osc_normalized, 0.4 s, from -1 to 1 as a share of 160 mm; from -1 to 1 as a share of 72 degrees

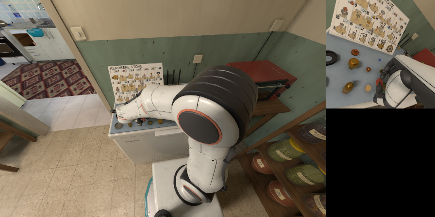R 472 221 52, 0 0 -100, 87 -49 0, 9, tips 24 43 155, 25 86 157, 9 62 92, -14 58 83, -31 58 74. Base. Head -8 50. Camera 17 147 708, 64 -9 -77, -14 -99 0

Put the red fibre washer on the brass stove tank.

[0.150, -0.532, 0.169, 0.002, -0.002, 0.033, 1.00, 0.000, 0.000, 0.000, 0.000, 0.000, 0.000, 0.000, 0.000, 0.000, 0.000, 0.000, 0.000, 0.000, 0.000, 0.000, 0.000, 0.000, 0.000, 0.000, 0.000]
